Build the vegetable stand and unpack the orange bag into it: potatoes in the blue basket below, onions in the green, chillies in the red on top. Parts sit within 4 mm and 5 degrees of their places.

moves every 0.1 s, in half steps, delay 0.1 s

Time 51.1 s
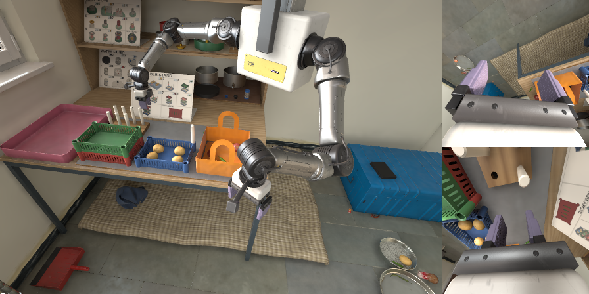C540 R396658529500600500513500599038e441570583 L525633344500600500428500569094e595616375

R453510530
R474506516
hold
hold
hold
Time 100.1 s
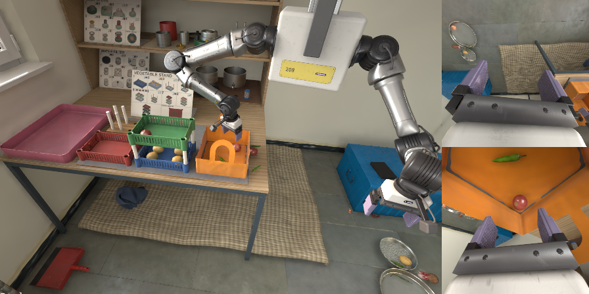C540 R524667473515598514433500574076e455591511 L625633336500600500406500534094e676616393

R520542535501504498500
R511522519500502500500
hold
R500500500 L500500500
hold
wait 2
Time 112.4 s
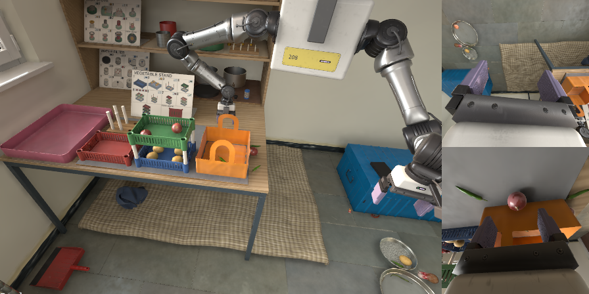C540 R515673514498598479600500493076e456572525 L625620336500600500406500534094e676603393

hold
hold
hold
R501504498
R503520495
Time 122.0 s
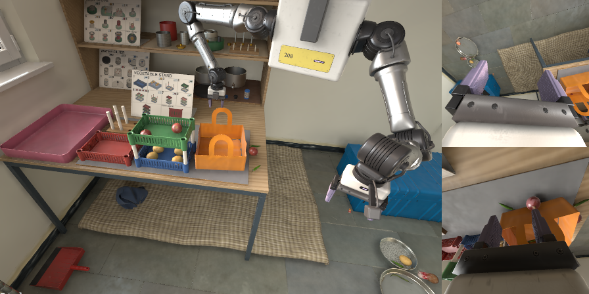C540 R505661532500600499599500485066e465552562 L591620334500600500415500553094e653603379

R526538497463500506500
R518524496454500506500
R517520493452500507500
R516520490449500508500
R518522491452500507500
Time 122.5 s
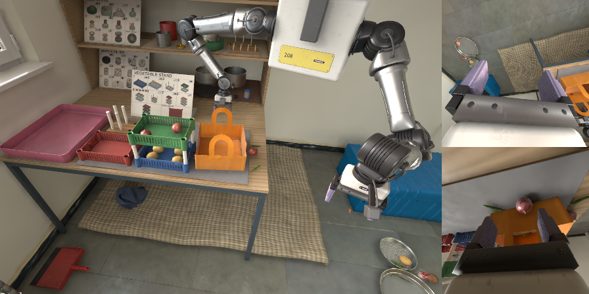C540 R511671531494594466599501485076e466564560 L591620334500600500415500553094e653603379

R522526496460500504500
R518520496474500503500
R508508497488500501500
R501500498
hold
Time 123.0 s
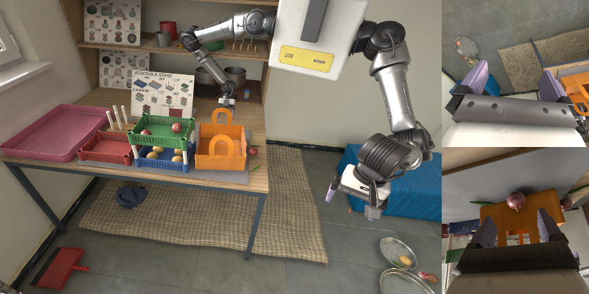C540 R515675530491582444599500485076e469573559 L592620334500600500415500553094e653603379

R500500500
hold
R499504497
R498520486
R498538472497500501500
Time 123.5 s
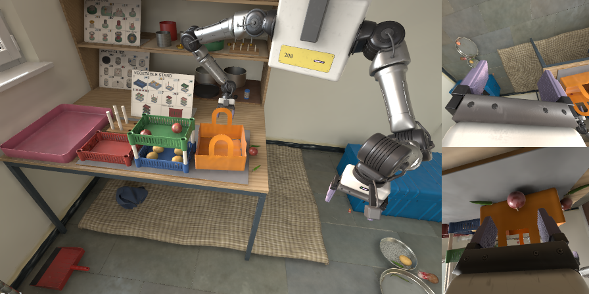C540 R515677530491582444599500485076e469574559 L591620335500600500415500553094e653603379

R497558458e505552469
R494566454500500500500
R494562454
R496552464
R496540473
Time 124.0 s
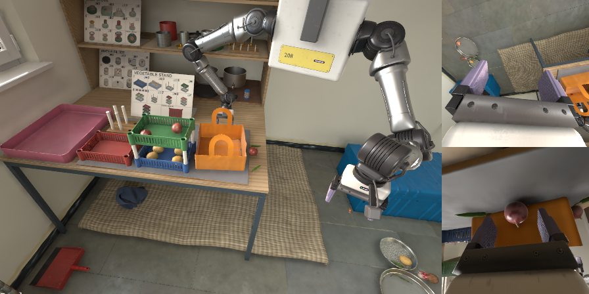C540 R513692519491582443599500485076e471587551 L592620334500600500415500553094e653603379

R497528483
R497514492
hold
hold
hold
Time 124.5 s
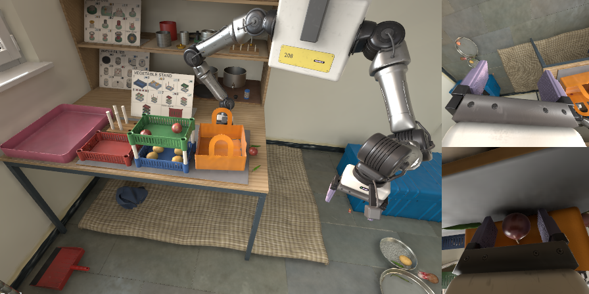C540 R513695516491582443599500485076e472590550 L592620334500600500415500553094e653603379

hold
hold
R502500501
hold
hold
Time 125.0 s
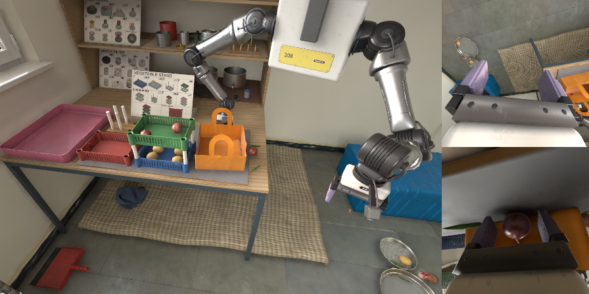C540 R513695516491582443599500485076e472590550 L591620334500600500415500553094e653603379

hold
hold
hold
R500500500500500500463
hold
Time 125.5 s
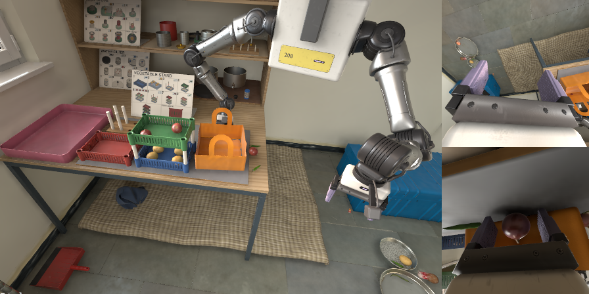C540 R513695516491582443599500485076e472590550 L592620334500600500415500553094e653603379

hold
hold
hold
hold
hold
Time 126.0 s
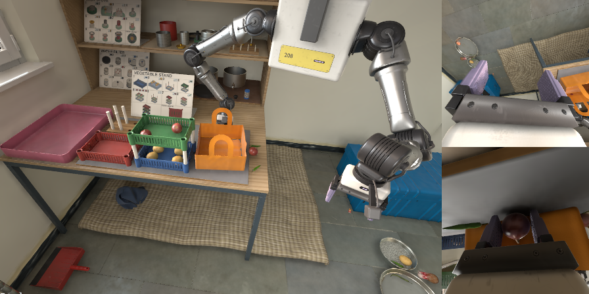C540 R513695516491582443599500485049e472590550 L592620334500600500415500553094e653603379

hold
hold
hold
hold
hold
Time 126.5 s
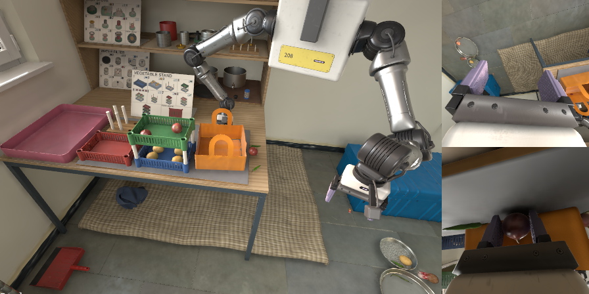C540 R513695516491582443599500485048e472590550 L592620334500600500415500553094e653603379

hold
hold
hold
hold
R503482513
R503460526
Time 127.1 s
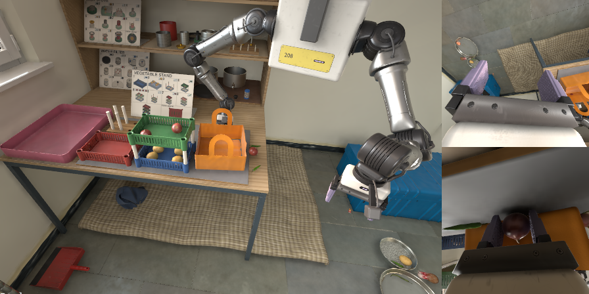C540 R513695516491582443599500485048e472589550 L592620334500600500415500553094e653603379

R495438540502504501500
R484426546502510501500
R457422537503522499500
R430424523504534497500
R411430509506542496500
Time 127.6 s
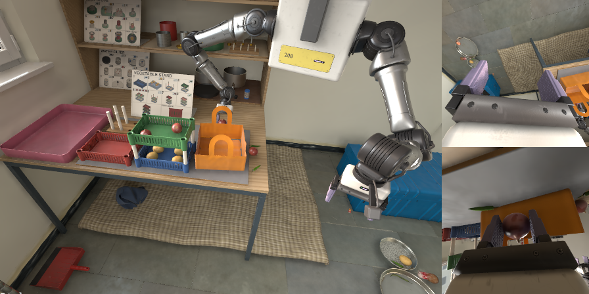C540 R508678526485583446596500474048e467570559 L592620334500600500415500553094e653603379

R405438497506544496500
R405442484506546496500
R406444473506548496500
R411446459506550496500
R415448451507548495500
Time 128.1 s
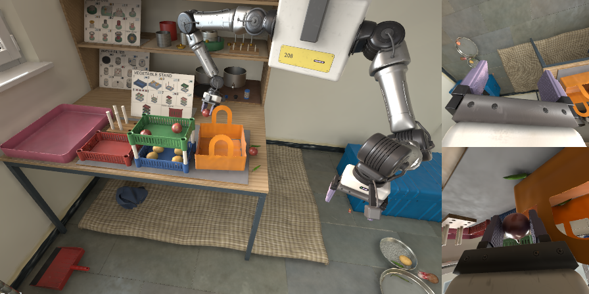C540 R481660522467587464574500433048e466549563 L591620334500600500415500553094e653603379

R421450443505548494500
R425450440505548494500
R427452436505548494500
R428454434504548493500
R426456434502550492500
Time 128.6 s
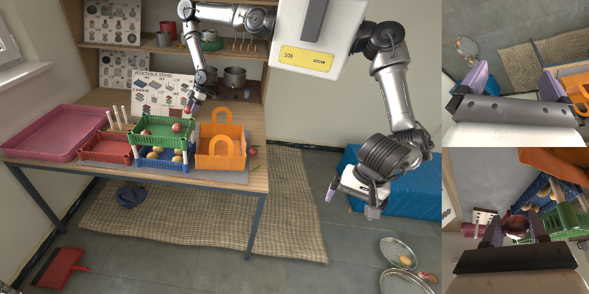C540 R463649507461590482543500410039e466543563 L592620334500600500415500553094e653603379

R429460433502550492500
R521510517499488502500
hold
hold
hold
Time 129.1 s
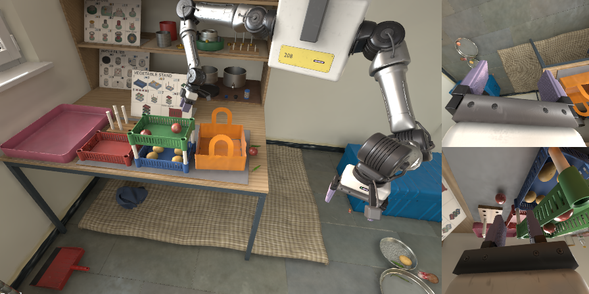C540 R460647505461591485535500406039e465543563 L592620335500600500415500553094e653603379

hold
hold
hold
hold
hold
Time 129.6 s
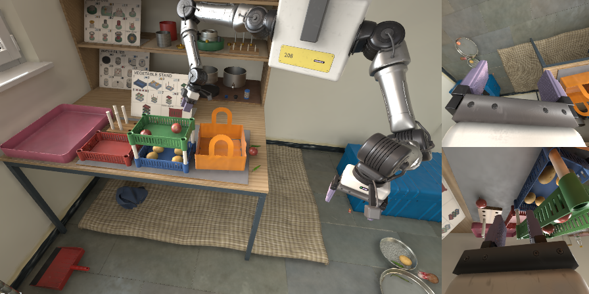C540 R460646504461591485535500407039e465543563 L592620334500600500415500553094e653603379

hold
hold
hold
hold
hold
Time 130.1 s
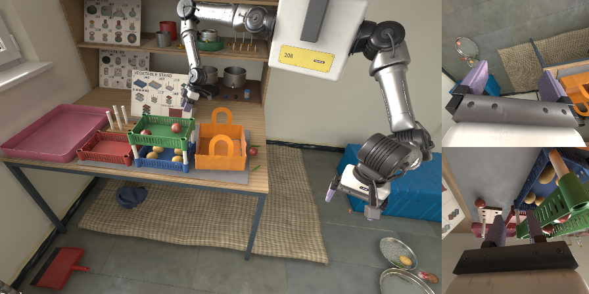C540 R460647504461591485536500407039e465543563 L591620334500600500415500553094e653603379

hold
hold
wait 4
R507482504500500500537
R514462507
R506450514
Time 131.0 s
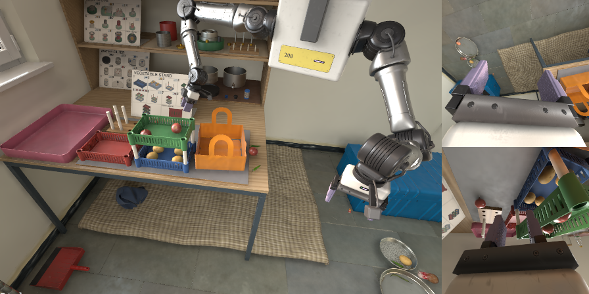C540 R461643505461591485535500406039e466539564 L592620334500600500415500553094e653603379

R488450523501502498500
R454466533503506495500
R424492540504508493500
R411520543502510492500
R416540543503512490500
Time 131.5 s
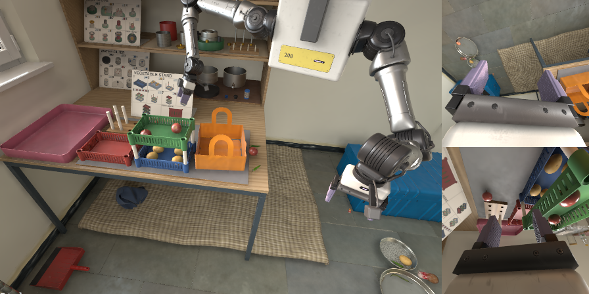C540 R450637512464592488531500405069e470529567 L591620334500600500415500553094e653603379

R423556542503512490500
R426564541503514490500
R430568541503514490500
R433570540504512488500
R434572538503512490500
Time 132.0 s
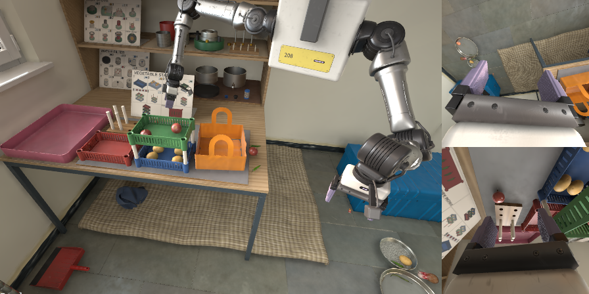C540 R431652523472596494520500402076e465540563 L591620334500600500415500553094e653603379

R435570536502512492500
R440564535504510493500
R445558533503508495500
R456548525502504496500
R468534520501502498500
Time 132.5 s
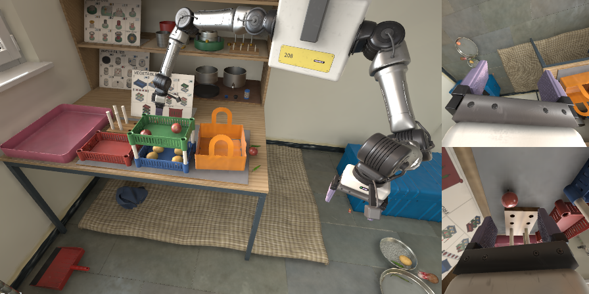C540 R415669532478598498511500401076e463557557 L591620334500600500415500553094e653603379

R481518511501502498500
hold
hold
hold
R496526500
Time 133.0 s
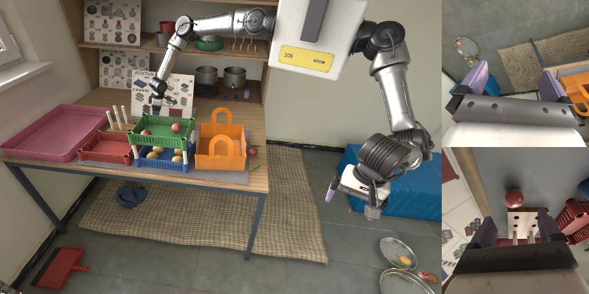C540 R411673534479598498510500401076e463561556 L592620334500600500415500553094e653603379

R490554502
R487576498
R485580499e510586458
R485574499
R486560497
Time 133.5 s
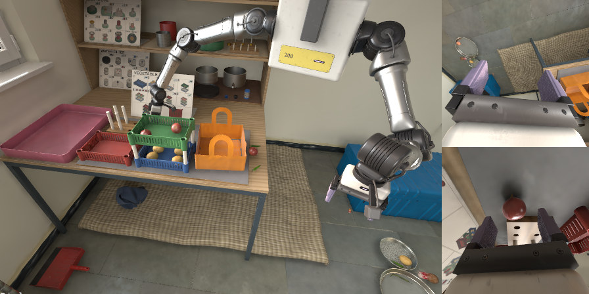C540 R408688534480598498510500401076e465580547 L592620334500600500415500553094e653603379

R491546500
R493532501
R496516503
R499506502
hold
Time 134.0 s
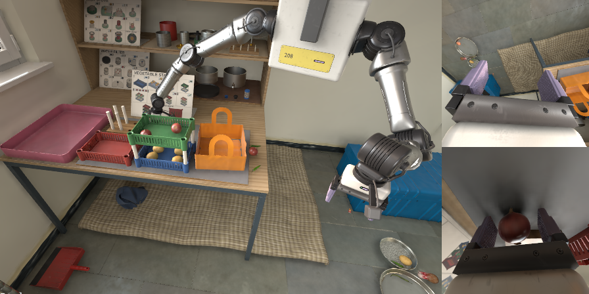C540 R407697534479598498510500401076e468589542 L592620334500600500415500553094e653603379

hold
R499500497500500500463
hold
R500500500
hold
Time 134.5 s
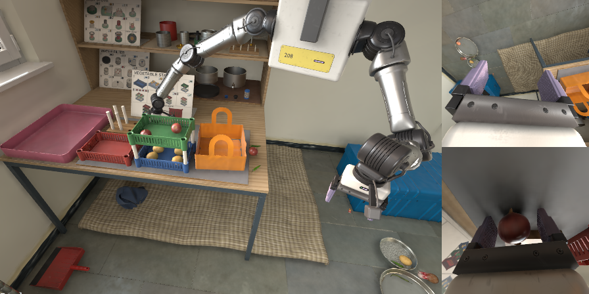C540 R406697534479598498510500401066e468590542 L591620334500600500415500553094e653603379

hold
hold
hold
hold
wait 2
R503478499
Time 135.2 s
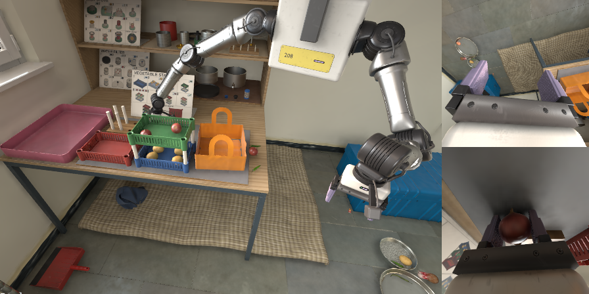C540 R406697534479598498510500401048e468590542 L592620334500600500415500553094e653603379

R507454499
R512424495500494500500
R518408482500488500500
R521402463498480499500
R521406446498474499500
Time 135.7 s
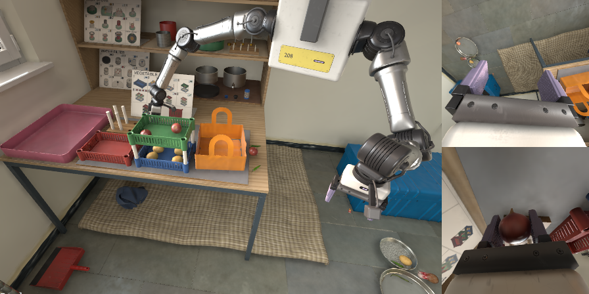C540 R410679530479598497518500402048e463567552 L591620334500600500415500553094e653603379

R520410434500470500500
R518412428500466500500
R516414428501464498500
R515412429499462497500
R516414428498460499500
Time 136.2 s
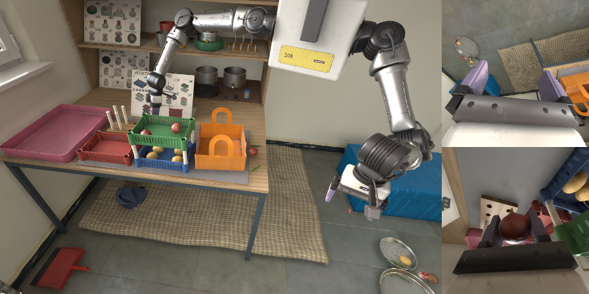C540 R415656513481598491547500411048e462551557 L592620334500600500415500553094e653603379

R518414428500458500500
R520418425500460500500
R520424420500460500500
R522436412500460500500
R524454407500462500500
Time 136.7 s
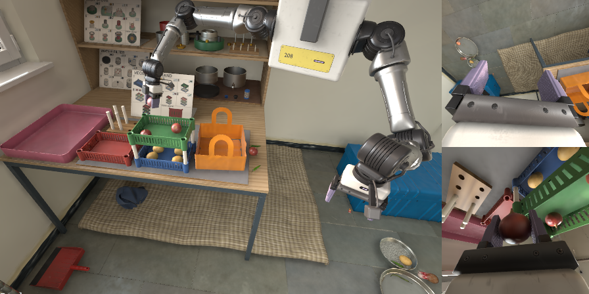C540 R420635493486598485575501434048e463546558 L591620334500600500415500553094e653603379

R524490409498468499500
R522528421498472499500
R514570449500474500500
R507592477500476500500e491554460
R502594492500484500500
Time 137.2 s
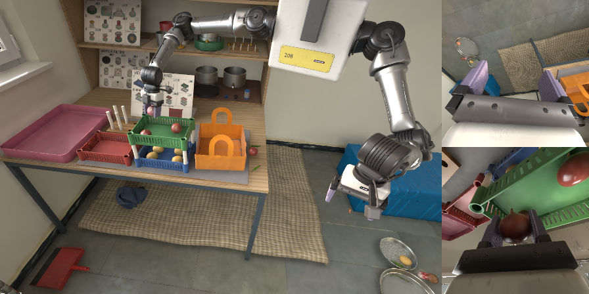C540 R424645476491598481590500456048e459560549 L592620334500600500415500553094e653603379

R496578494
R496560494500498500500
R496540494
R497520496
hold
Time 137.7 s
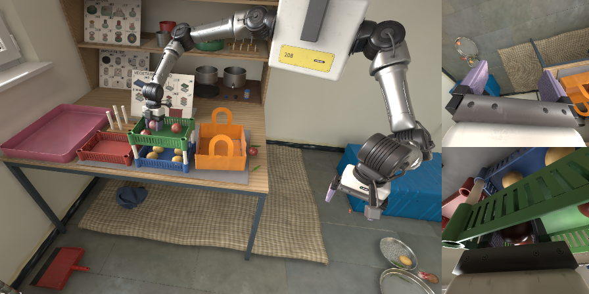C540 R424659474492598481591500459048e459568543 L592620334500600500415500553094e653603379

R499500502
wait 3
R500498500500500500514
R500498500500500500512
hold
R500500500
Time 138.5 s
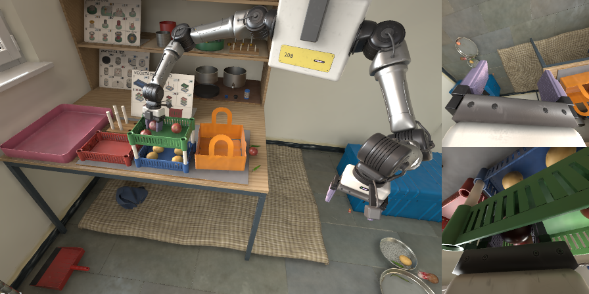C540 R424659474492598481591500459061e459568543 L591620334500600500415500553094e653603379

hold
hold
hold
hold
R502478505
R504452509503500499500
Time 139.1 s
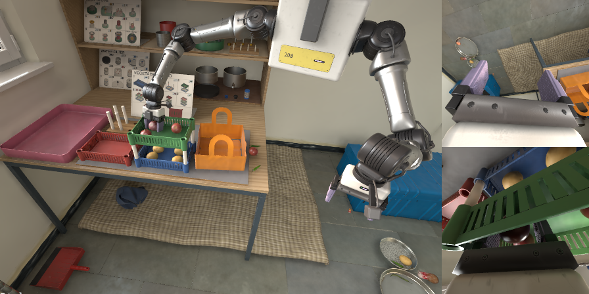C540 R424659474492598481591500459060e459567544 L592620334500600500415500553094e653603379

R503424513511500496500
R505414512520500492500
R504420509523500489500
R504438506526500488500
R503466504518500491500
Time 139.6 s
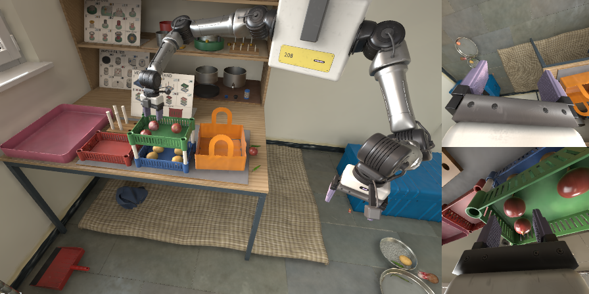C540 R425640477497600494591500459060e459559546 L591620334500600500415500553094e653603379

R500488500
hold
R500500500
B501499500
B503493496
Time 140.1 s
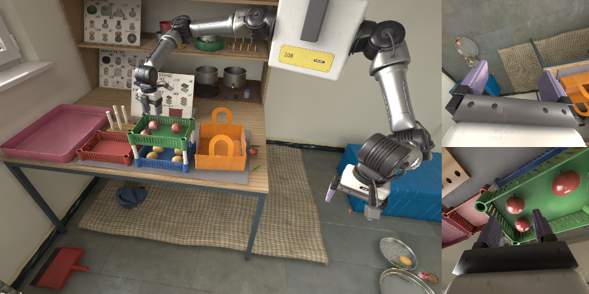C540 R425637478500600500591500459060e458559545 L591620334500600500415500553094e653603379

B508482488
B514469480
B520457473
B525449468
B529445464
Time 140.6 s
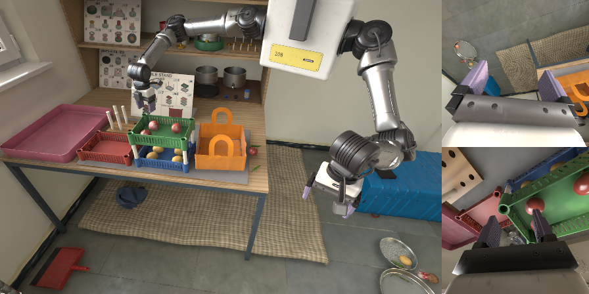C540 R406637493500600500588500452060e444559559 L561620338500600500419500559094e626603378

B531444464
B531447465
B529453469
B524463474
B518473481
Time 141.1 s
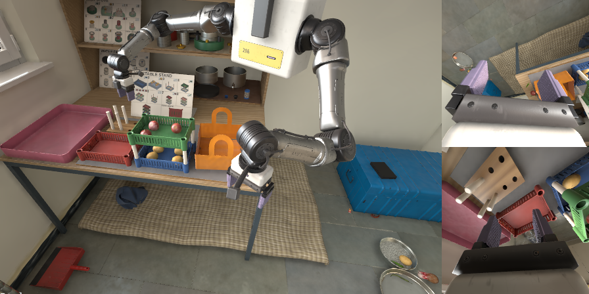C540 R379637517500600500582500443060e423559578 L515620345500600500426500568094e582603377

B511485488
hold
hold
hold
hold
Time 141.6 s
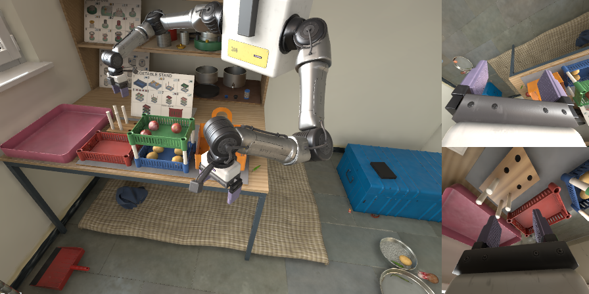C540 R373637522500600500580500440060e420560581 L505620347500600500428500570094e575603377

hold
hold
hold
hold
L508508520500504500482e521502499
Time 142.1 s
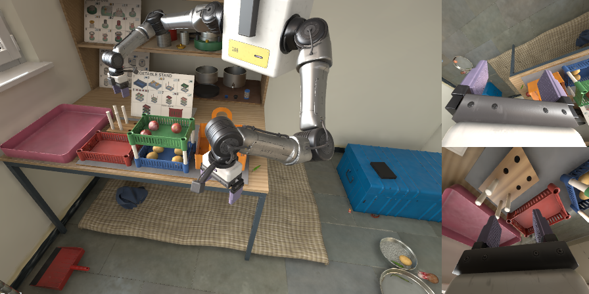C540 R373637522500600500580500440060e420560581 L505620347500600500428500570094e575603377

L517518542499508502500e543502499
L530530569499512502500e567496496
L536536585499516502500e581486491
L539540596499522502500e582476488
L540540599498524504500e575470489
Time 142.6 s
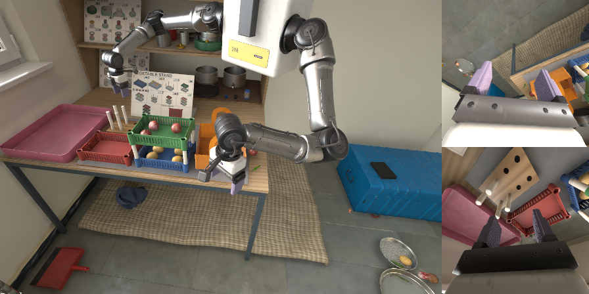C540 R373637522500600500580500440060e420560582 L511626362499600498436501577076e591600375

L541542601498526504500e564484501
L541542601500528504500
L541542601500532504500
L539540600500532504500
L540540599498532504500
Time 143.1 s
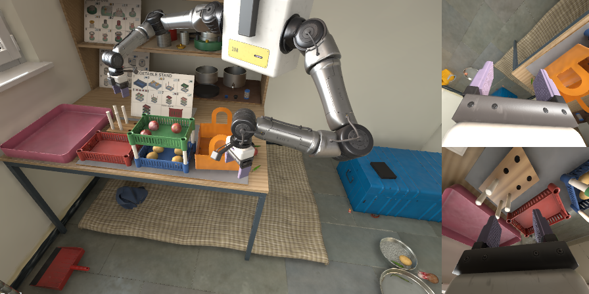C540 R373637522500600500580500440060e420559581 L522637388495600497457500590076e606601379

L539542600500534504500
L539542600499536506500
L540540599499536506500
L540540599500534504500
L539540600500534504500e528528543
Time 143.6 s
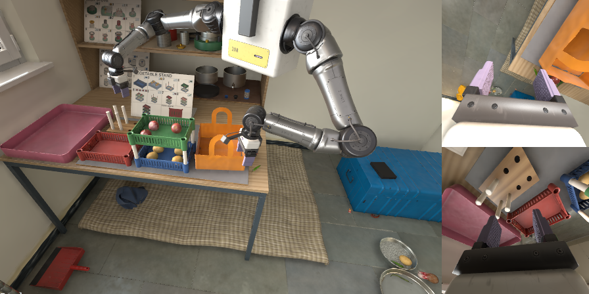C540 R373637522500600500580500440060e420559581 L533649416489599499490500600076e614605387

L539540600500534504500e528530546
L539540600502534505500
L539540600502532505500
L539540600502532505500
L541540601502530505500
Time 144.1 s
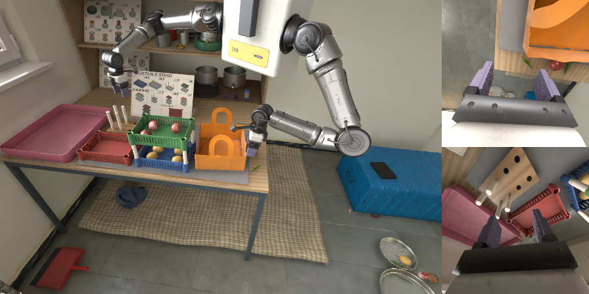C540 R373637522500600500580500440060e420559581 L542658440485599503517500598076e620612399

L540540599502528505500
L540542599501526503500
L540540599501526503500
L537538595503522504500
L536534585503518504500e506518541
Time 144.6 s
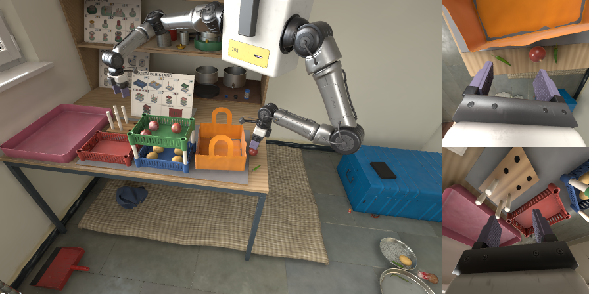C540 R373637522500600500580500440060e420559581 L553669466482598508541500591076e624618412

L528528568502512501500e501516534
L520518550502508501500
L511510528
L504504509500502500500
hold
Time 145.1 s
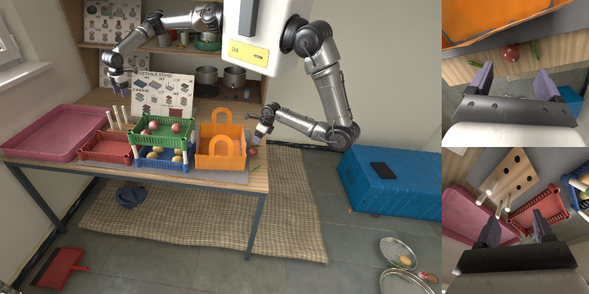C540 R373637522500600500580500440060e420560582 L559674480482598510549500587076e625621418

hold
L494510495495484488500
L489520490489468477500
L486532493489462472500
L487542494492468476500
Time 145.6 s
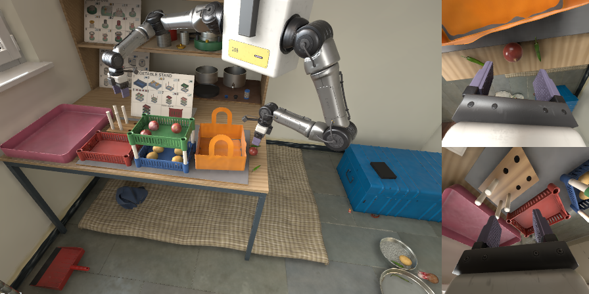C540 R373637522500600500580500440060e420560582 L557678478494600503533499594076e622625424

L494562495494482486500
L499578497
L503576499
L501564498500500500500e486506502
L498548499
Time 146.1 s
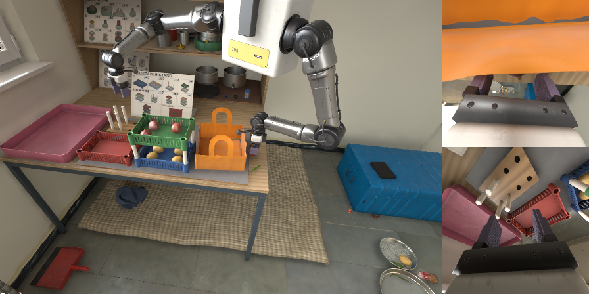C540 R373637522500600500580500440060e420560582 L556696478500600500525500597076e618628429

L498534499
L502518501
hold
hold
hold
